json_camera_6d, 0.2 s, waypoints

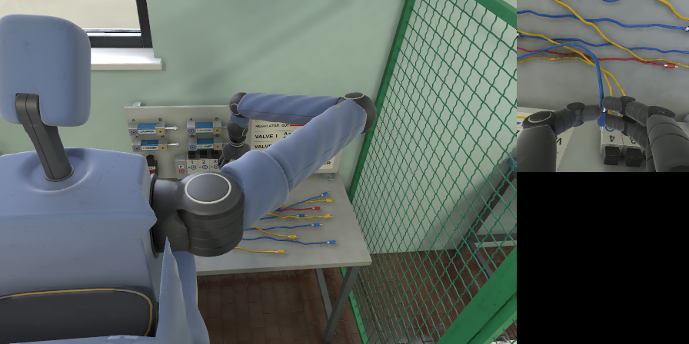R -95 -2 1630, -7 61 79, -99 6 -14, 2, tips 0 -14 159, 15 8 162, -15 14 161. Base. Camera 1289, 5 -74 -68
{"arm": {"position": [-0.095, -0.002, 1.630], "rotation": [0.138, 0.787, -0.601, -0.988, 0.065, -0.141], "gripper": 0.002, "thumb": [0.000, -0.014, 0.159], "index": [0.015, 0.008, 0.162], "middle": [-0.015, 0.014, 0.161]}, "base": [0.000, 0.000, 0.000]}

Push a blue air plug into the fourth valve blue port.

{"arm": {"position": [-0.123, 0.029, 1.653], "rotation": [0.140, 0.767, -0.626, -0.988, 0.065, -0.141], "gripper": 0.000, "thumb": [0.000, 0.005, 0.147], "index": [0.015, -0.010, 0.151], "middle": [-0.015, -0.003, 0.151]}, "base": [0.000, 0.000, 0.000]}
